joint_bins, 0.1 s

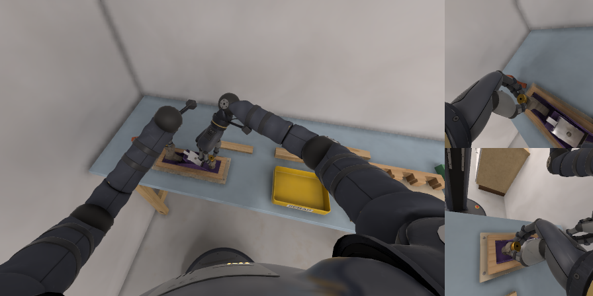R joints 53 17 -62 69 89 -85 -82, 499 -29 89, -1 0 -100, -56 83 0, 18, tips 15 30 124, 24 63 125, 6 62 125, -10 41 57, -22 41 52. L joints 36 13 -43 97 -4 -109 75, 565 133 141, 0 -1 -100, -74 -67 0, 18, tips 14 -29 125, 24 -62 126, 6 -62 125, -10 -41 57, -22 -41 51. Torso joints 858. Base. Head -9 55. Camera 123 -11 679, 57 -9 -82, -16 -99 0

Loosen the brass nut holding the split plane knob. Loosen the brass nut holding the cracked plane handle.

122 136 132 142 123 142 154 55 128 127 128 128 129 128 129 129 128 128 128 128 128 128 128 128 139 123 137 141 141 113 54 128 129 128 128 126 128 128 127 128 128 128 128 128 128 128 127 128 128 128 128 128
